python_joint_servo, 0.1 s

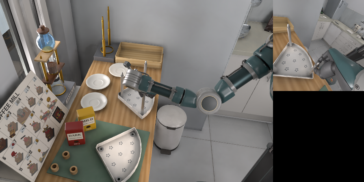R joints 45 -17 27 62 -68 -115 133, 555 -247 167, 12 -23 -97, -89 -45 0, 3, tips 16 33 124, 17 58 125, 7 45 62, -10 43 56, -22 42 51. Torso joints 895. Base. Camera 603 607 993, 0 -73 -69, -100 -4 5
arm.servo_j([0.777, -0.296, 0.464, 1.079, -1.180, -2.013, 2.315])
arm.gripper.move(0.003)
arm.move_thumb(0.016, 0.033, 0.124)
arm.move_index(0.017, 0.058, 0.125)
arm.move_middle(0.007, 0.045, 0.062)
arm.move_ring(-0.010, 0.043, 0.056)
arm.move_little(-0.022, 0.042, 0.051)
torso.move(0.895)
base.move(0.000, 0.000, 0.000)

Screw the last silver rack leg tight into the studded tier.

arm.servo_j([0.722, -0.279, 0.377, 1.135, -1.136, -2.000, 2.208])
arm.gripper.move(0.001)
arm.move_thumb(0.016, 0.032, 0.124)
arm.move_index(0.017, 0.059, 0.125)
arm.move_little(-0.021, 0.042, 0.051)
